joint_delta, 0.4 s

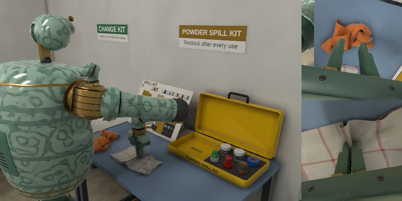R joints 81 35 -108 110 -135 84 64, 385 -137 16, 0 0 -100, -13 -99 1, 4. L joints 82 48 -76 121 127 -122 16, 395 192 191, 0 1 -100, 99 -15 0, 26. Torso joints 377. Base. Camera -406 -864 653, 73 60 -31, 63 -78 -2

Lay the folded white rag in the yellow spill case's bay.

R599529542574569587472496 L500500500499500500500500 B500500500
